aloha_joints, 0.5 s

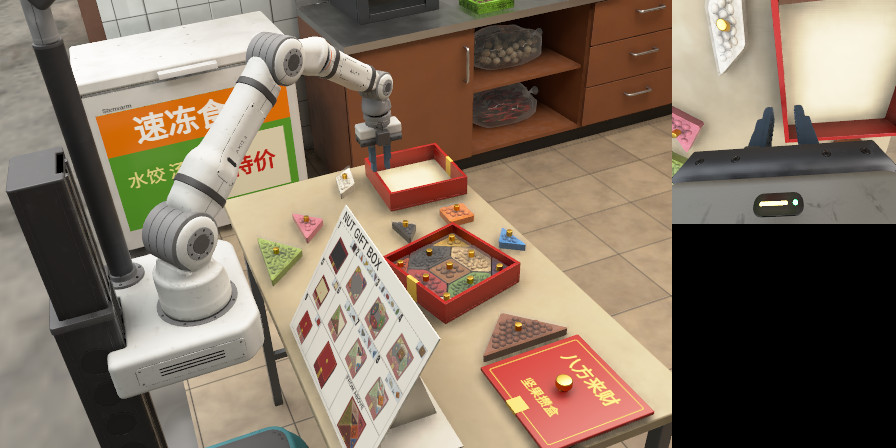R joints -32 48 77 0 56 -55, 607 346 104, 0 0 -100, 100 -5 0, 26. Torso joints 494. Base. Camera 42 -1162 983, 23 81 -55, 94 -33 -9
[-0.565, 0.831, 1.340, -0.001, 0.970, -0.952, 0.23, 0.494, 0.000, 0.000, 0.000]

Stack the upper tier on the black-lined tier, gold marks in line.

[-0.564, 0.906, 1.371, -0.004, 0.856, -0.942, 0.23, 0.494, 0.000, 0.000, 0.000]
